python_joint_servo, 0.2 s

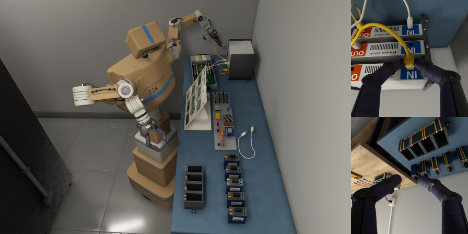R joints -12 126 36 115 -67 12 57, 432 -416 325, 56 -5 -83, 9 100 0, 25, tips 0 -21 146, 0 21 146. L joints 77 128 -70 80 -64 17 -11, 137 787 218, 54 28 -80, -47 88 -1, 11, tips 0 14 146, 0 -13 146. Torso joints 543. Base. Camera 966 -975 1248, -44 57 -69, 82 57 -6
right.servo_j([-0.217, 2.200, 0.624, 2.015, -1.165, 0.210, 0.991])
right.gripper.move(0.025)
right.move_thumb(0.000, -0.021, 0.146)
right.move_index(0.000, 0.021, 0.146)
left.servo_j([1.348, 2.237, -1.223, 1.400, -1.114, 0.299, -0.195])
left.gripper.move(0.011)
left.move_thumb(0.000, 0.014, 0.146)
left.move_index(0.000, -0.013, 0.146)
torso.move(0.543)
base.move(0.000, 0.000, 0.000)

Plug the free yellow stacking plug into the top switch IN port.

right.move_index(0.000, 0.021, 0.147)
left.servo_j([1.374, 2.227, -1.264, 1.406, -1.090, 0.280, -0.193])
left.gripper.move(0.000)
left.move_thumb(0.000, 0.004, 0.142)
left.move_index(0.000, 0.003, 0.139)
